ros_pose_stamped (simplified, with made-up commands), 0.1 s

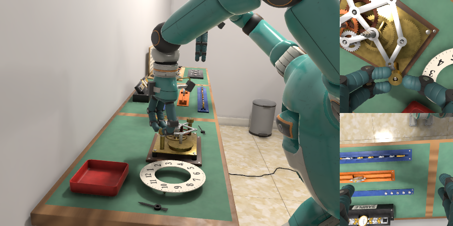R 416 -338 213, 0 0 -100, 0 100 0, 126, tips 0 -75 146, 12 74 147, -12 74 147. L 507 153 70, 0 -1 -100, -49 87 -1, 14, tips 0 17 129, 12 -15 131, -12 -14 131. Base. Camera 446 903 355, 6 -95 -30, -100 -8 5
right_pose: {position: {x: 0.4158, y: -0.3381, z: 0.2126}, orientation: {x: 0.000, y: 1.000, z: 0.001, w: 0.000}}
right_gripper: {position: 0.1261}
right_thumb: {thumb_x: 0.0000, thumb_y: -0.0749, thumb_z: 0.1456}
right_index: {index_x: 0.0115, index_y: 0.0736, index_z: 0.1467}
right_middle: {middle_x: -0.0115, middle_y: 0.0736, middle_z: 0.1467}
left_pose: {position: {x: 0.5073, y: 0.1528, z: 0.0701}, orientation: {x: -0.253, y: 0.967, z: -0.003, w: 0.000}}
left_gripper: {position: 0.0140}
left_thumb: {thumb_x: 0.0000, thumb_y: 0.0166, thumb_z: 0.1294}
left_index: {index_x: 0.0115, index_y: -0.0147, index_z: 0.1311}
left_middle: {middle_x: -0.0115, middle_y: -0.0143, middle_z: 0.1314}
base: {forward: 0.0000, left: 0.0000, turn_left: 0.000}

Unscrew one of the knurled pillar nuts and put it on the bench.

right_pose: {position: {x: 0.4162, y: -0.3378, z: 0.2124}, orientation: {x: 0.000, y: 1.000, z: 0.000, w: 0.000}}
left_pose: {position: {x: 0.5072, y: 0.1528, z: 0.0691}, orientation: {x: -0.068, y: 0.998, z: -0.003, w: 0.000}}
left_gripper: {position: 0.0203}
left_thumb: {thumb_x: 0.0000, thumb_y: 0.0198, thumb_z: 0.1294}
left_index: {index_x: 0.0115, index_y: -0.0179, index_z: 0.1313}
left_middle: {middle_x: -0.0115, middle_y: -0.0176, middle_z: 0.1315}
base: {forward: -0.0001, left: -0.0001, turn_left: 0.000}
